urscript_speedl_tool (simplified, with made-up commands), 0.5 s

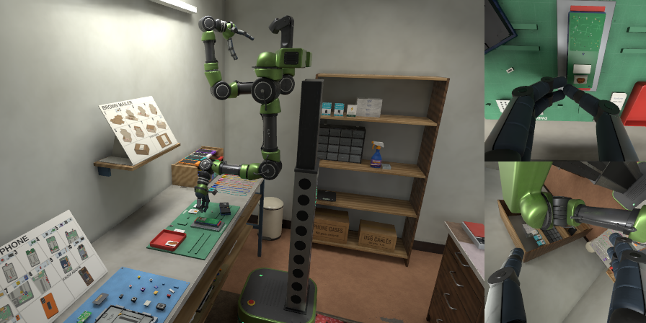R 4 -68 1811, 66 71 25, -62 70 -35, 126, tips 0 -75 146, 12 74 147, -12 74 147. L -199 764 1470, 0 100 1, -35 1 -94, 0, tips 0 6 141, 12 -6 144, -12 -6 144. Base. Camera 1694, 1 31 95, 100 -2 0

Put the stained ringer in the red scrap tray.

right: speedl(in_tool([0.000, 0.000, 0.000, 0.00, 0.00, 0.00]), a=5)
right: rq_move(0)
right: set_thumb([0.000, 0.000, 0.000])
right: set_index([0.000, 0.000, 0.000])
right: set_middle([0.000, 0.000, 0.000])
left: speedl(in_tool([-0.011, 0.030, 0.006, -0.01, 0.00, -0.19]), a=5)
left: rq_move(233)
left: set_thumb([0.000, 0.000, 0.000])
left: set_index([0.000, 0.000, 0.000])
left: set_middle([0.000, 0.000, 0.000])
set_base([0.000, 0.000, 0.000])
